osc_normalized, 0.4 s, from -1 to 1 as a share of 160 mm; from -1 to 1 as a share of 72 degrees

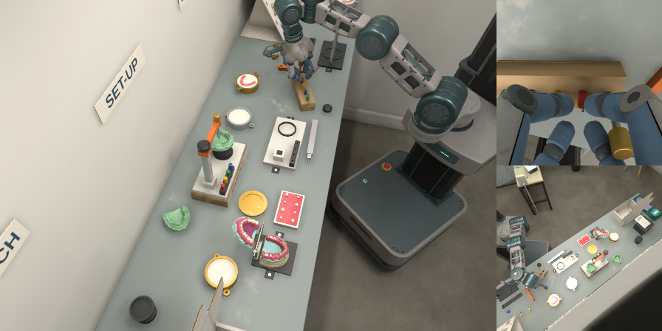R 394 -395 81, -25 12 -96, -91 -35 20, 21, tips 0 -20 158, 20 0 157, 0 20 157, -20 0 157. Base. Camera 1119 330 947, -33 -48 -82, -82 57 0

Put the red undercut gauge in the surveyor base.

[-0.002, 0.004, -0.111, 0.000, 0.000, 0.000, 0.87, 0.000, 0.036, 0.003, -0.030, 0.000, 0.001, 0.000, -0.031, 0.000, 0.037, 0.000, 0.000, 0.000, 0.000, 0.000]
